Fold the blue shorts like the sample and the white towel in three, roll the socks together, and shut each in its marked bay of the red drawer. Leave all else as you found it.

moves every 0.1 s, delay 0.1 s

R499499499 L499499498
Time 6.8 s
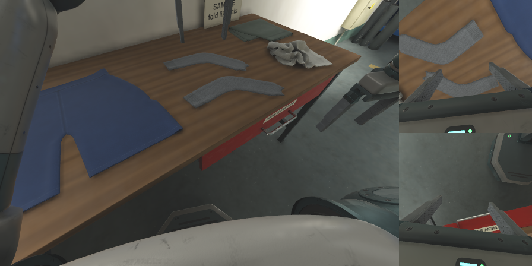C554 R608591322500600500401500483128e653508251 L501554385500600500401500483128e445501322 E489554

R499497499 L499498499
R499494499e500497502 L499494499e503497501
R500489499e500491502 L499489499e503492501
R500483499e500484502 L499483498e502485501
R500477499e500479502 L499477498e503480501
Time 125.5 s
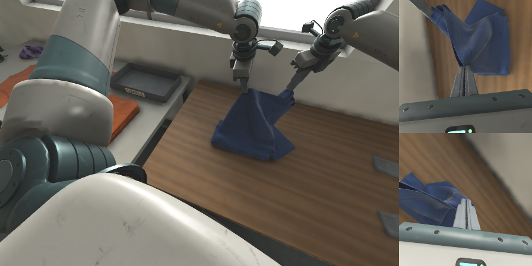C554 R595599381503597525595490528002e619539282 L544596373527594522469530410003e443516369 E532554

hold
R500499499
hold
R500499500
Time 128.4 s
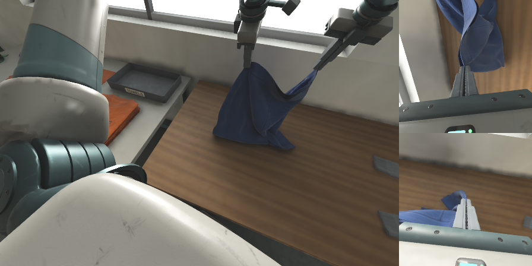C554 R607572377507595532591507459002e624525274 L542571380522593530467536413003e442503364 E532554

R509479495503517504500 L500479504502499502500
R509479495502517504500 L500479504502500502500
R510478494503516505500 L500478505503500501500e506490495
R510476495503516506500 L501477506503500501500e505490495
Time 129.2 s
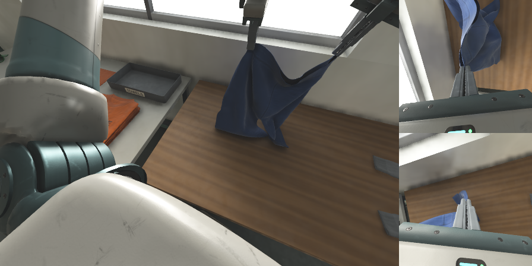C554 R613558375508593535568521429002e626519270 L542557385519592534466539414003e444496361 E532554

R510476493503516507500 L502476508e507492496
R509475493503515507500 L502476508503500501500
R510476493503516507500 L501476508
R509476493503516506500 L502476507502500501500
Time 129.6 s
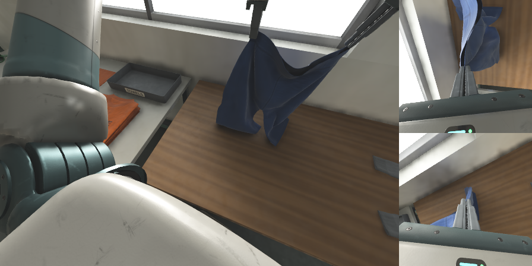C554 R617550373507593537552528419002e627516268 L543549388518591536466541415003e446493359 E532554

R509478493503516506500 L502477507502500500500
R508479494503516506500 L502479507503500501500
R508480494503516507500 L502480507
R508481494503516507500 L502481507503500501500
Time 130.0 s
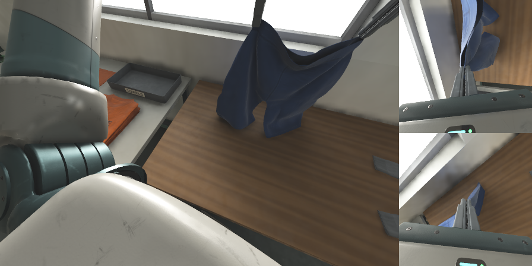C554 R620543371507592539534534413002e627513266 L544542391518591538466542416003e448491358 E532554

R507482494503515507500 L502482506
R507483495503515507500 L502483506502500500500
R506482494503515507500 L502482506502500500500
R507480494503516507500 L502480507
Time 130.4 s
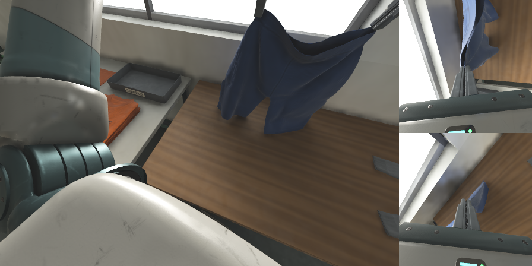C554 R623537369507591541513540409002e627511264 L545536394517590540465544417003e450489357 E532554

R508479493503516508500 L502479507502500500500
R508479493503516508500 L503479507
R508480493503515508500 L503481507502500499500
R506482494503515508500 L503483507502500499500
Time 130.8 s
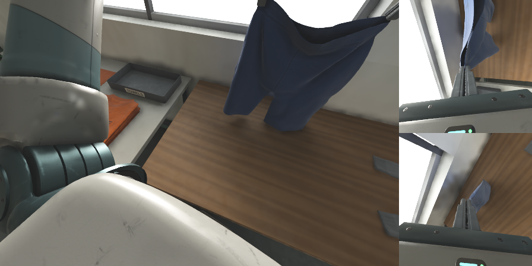C554 R625531368506590543492543410002e627508262 L546530396517589541465545418003e452487355 E532554

R505484494503515508500 L502485507
R504486495503515508500 L501487506502500499500
R503489495502513506500 L501490504
R502492496502510505500 L501493502
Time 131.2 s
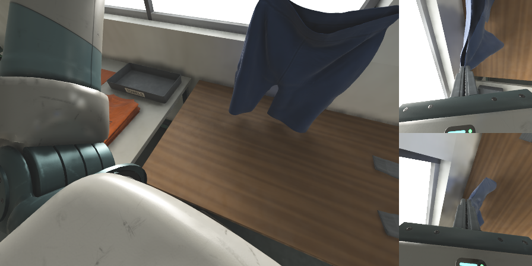C554 R627527366506589545476545414002e628506261 L547526399518589543466546418003e453486355 E532554

R500495497501506503500 L500495501501500500500
hold
hold
R499499499
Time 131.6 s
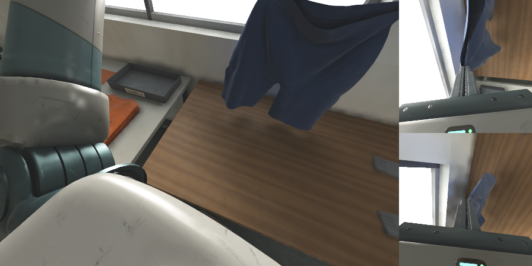C554 R627525366506589545468545416002e628506260 L547525400518588543466547419003e454486354 E532554

L499499498
hold
hold
hold
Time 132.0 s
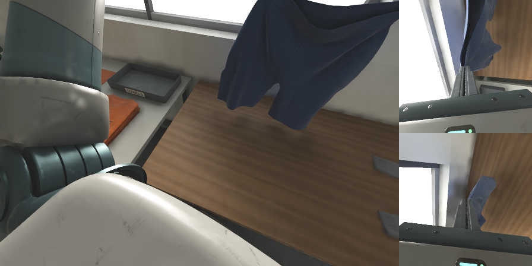C554 R627525366506589545468545416002e628506260 L547525399518588544466547419003e454486354 E532554

R498499499 L499498498
hold
hold
R499498498
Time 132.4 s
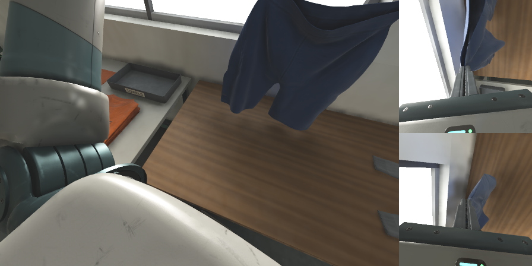C554 R627526366506589545468545416002e628506261 L547525399518588544466547419003e454486354 E532554

hold
hold
hold
hold
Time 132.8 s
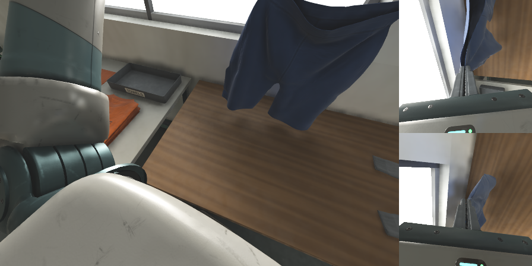C554 R627525366506589545468544416002e628506260 L547525399518588544466547419003e454486354 E532554

hold
hold
hold
hold
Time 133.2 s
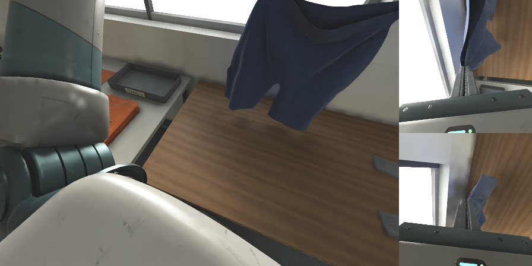C554 R627525366506589545468545416002e628506260 L547525399518588544466547419003e454486354 E532554

hold
hold
hold
hold
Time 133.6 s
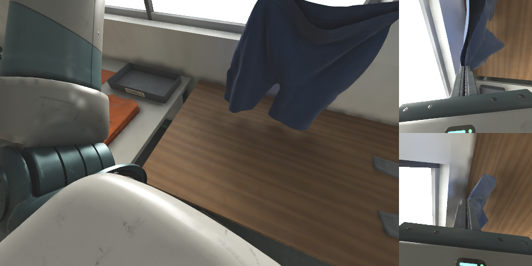C554 R627525366506589545468545416002e628506260 L547525399518588544466547419003e454486354 E532554

hold
hold
hold
hold
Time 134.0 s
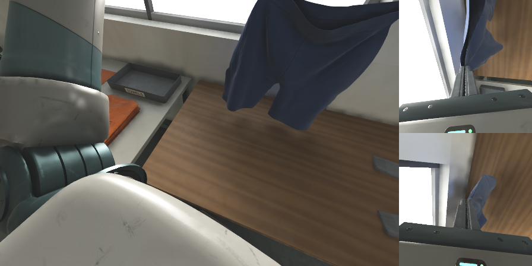C554 R627525366506589545468545416002e628506260 L547525399518588544466547419003e454486354 E532554

hold
E498500
E481495
E452487
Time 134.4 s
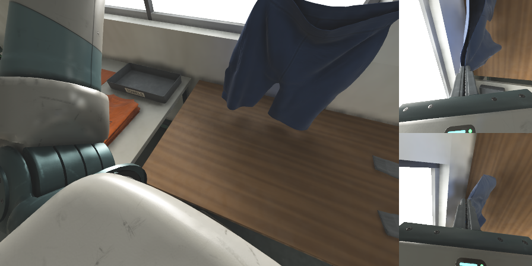C554 R627525367505589545468545416002e628506261 L546525399518588544466547419003e453486354 E532554

E420479
E401474
E402474
E425480
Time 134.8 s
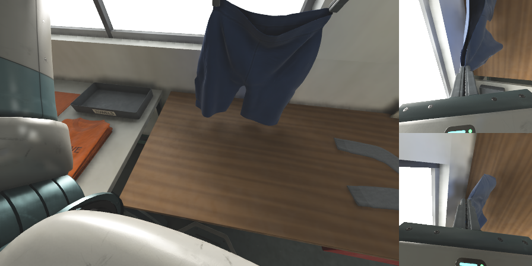C549 R570527403489589544500545410002e609508305 L483526405501588547498547412003e412488329 E511548

hold
hold
hold
hold
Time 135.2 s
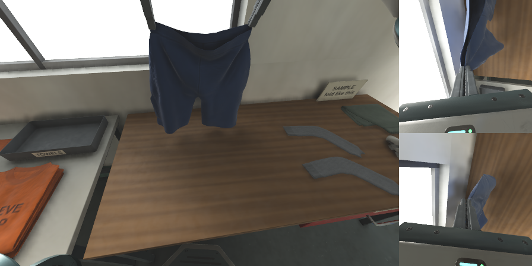C546 R543528411482589542514545412002e596509320 L457527400494588547511547412003e398489315 E502546

hold
hold
hold
hold
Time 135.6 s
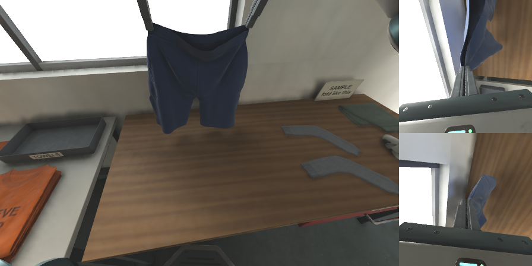C546 R543528412482589542514545412002e596509320 L457527400494588547511547412003e398489315 E502546

hold
hold
hold
hold
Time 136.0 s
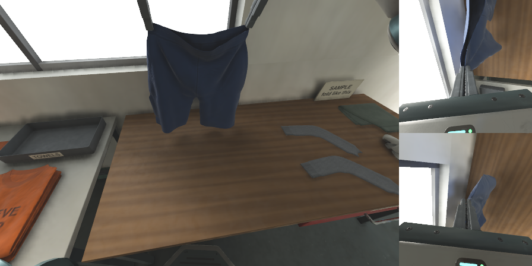C546 R543528412482589542514545412002e596509320 L457527400494588547511547412003e398489315 E502546

hold
hold
hold
hold
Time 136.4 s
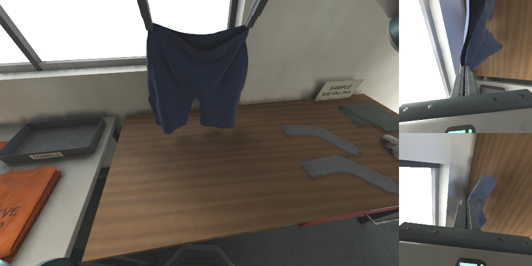C546 R543528412482589542514545412002e596509320 L457527400494588547511547412003e398489315 E502546

hold
hold
hold
hold
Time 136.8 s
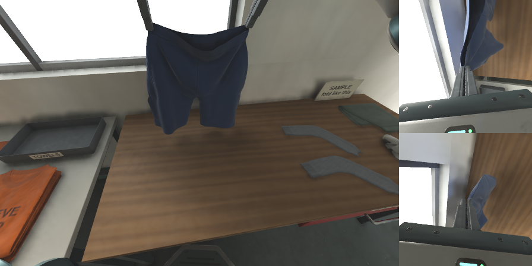C546 R543528412482589542514545412002e596509320 L457527400494588547511547412003e398489315 E502546

hold
hold
hold
hold
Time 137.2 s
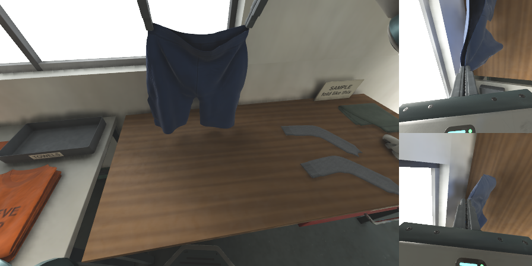C546 R543528412482589542514545412002e596509320 L457527400494588547511547412003e398489315 E502546

hold
hold
hold
hold
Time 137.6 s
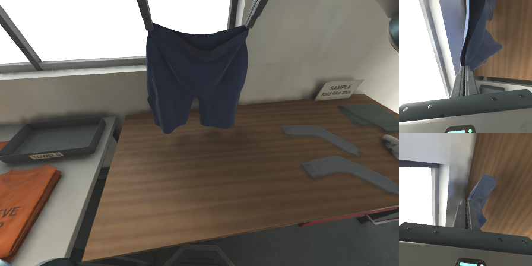C546 R543528412482589542514545412002e596509320 L457527400494588547511547412003e398489315 E502546

hold
R499500504 L499500504
R498502512501501500500 L497502512
R497505523 L496505523e513507511
R497508531502502499500 L494509531
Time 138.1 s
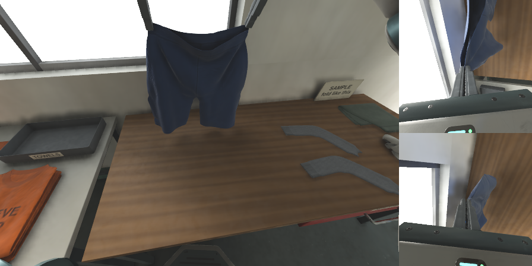C546 R542528414482589542514545412002e593509322 L456528403494588547511547412003e400490316 E502546

R497511535502503499500 L493512535
R497514533502504498500 L493516533501499500500
R498520523 L495522523
R499526511502503499500 L497527511500499500500
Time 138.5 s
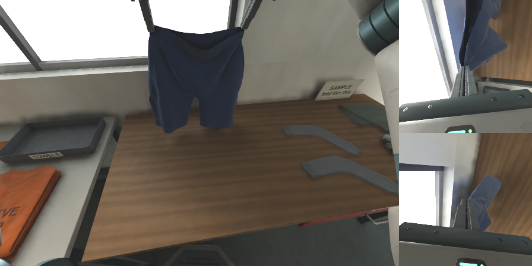C546 R541533425485589543512545412002e583510326 L455532414494589546511546412003e404494321 E502546

R501531496 L500531496
R503532485500501500500 L503532485499500500500
R505532476498500500500 L504532476
R505531472 L504531472498500499500
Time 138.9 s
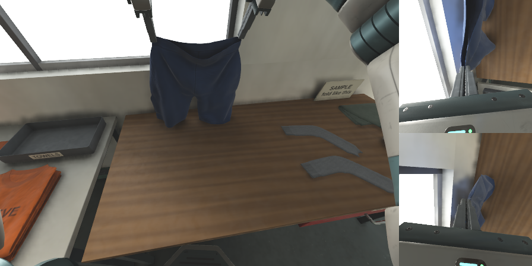C546 R542543425487588545510547412002e591517325 L455543414493589546512546412003e400497321 E502546

R504529469497499500500 L504528469497500499500
R504527467496499500500 L504526467496500499500e488505497
R505525466496500500500 L505525466496500499500
R505524465496500499500 L505524466496500499500
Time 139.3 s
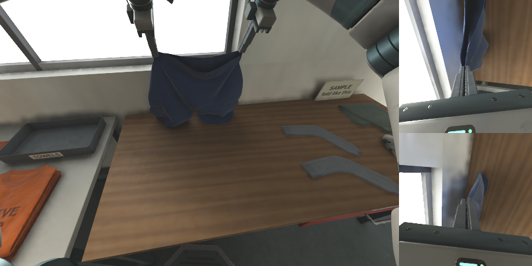C546 R543553416487590542511544411002e602522323 L456553404494590543512544411003e394499320 E502546

R505525465496500499500 L505525466496500499500
R505526466495499499500 L504526466495500500500
R504527467495499500500e518510493 L504527467495500500500
R504527467495499500500e517510493 L504527467495500499500
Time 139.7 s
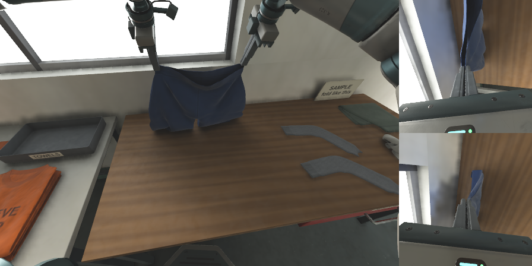C546 R545562405487591538512540409002e610526320 L457562393495592539512540409003e390501319 E502546

R505527467495500500500 L505527467495500499500
R505527467495500499500 L504527467495500499500
R505527467495500499500 L504527467495500499500e495507501
R504527468495500499500 L504527468495500499500
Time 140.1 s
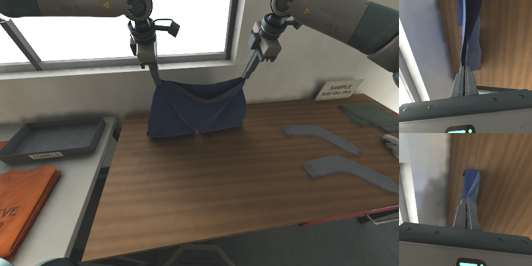C546 R546571394488593534512535407002e616529316 L458571383495594534513535407003e386503319 E502546

R504527468495499500500 L505527468496500499500
R504527468495499500500 L504527468496500500500
R505527467495499500500 L504527468496500500500
R505527467495500499500 L504527468495500499500
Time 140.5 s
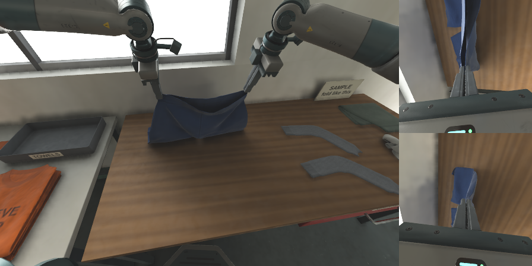C546 R547582383488595528513530405002e622534313 L460581372496595530513530405003e385506319 E502546

R505527467495500499500 L504527467495500499500
R504527468495500499500 L504528467495500499500
R504527468496499500500 L504528468495500500500e500509505
R504528468496499500500 L504528468495500499500e501509505
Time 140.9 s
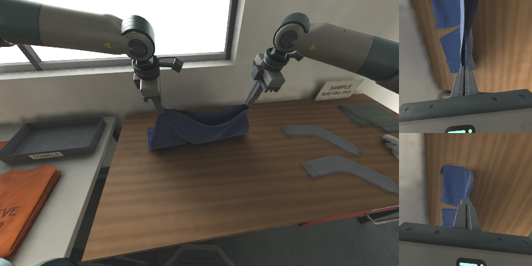C546 R548590374489596524513525404002e626538310 L461590362497597525513525404003e384509320 E502546

R505528468496499500500 L505527468495500499500
R504527468495500499500 L505527468496500499500
R504527468495500499500 L504527468496500500500
R503527469495500499500 L504528468496500500500
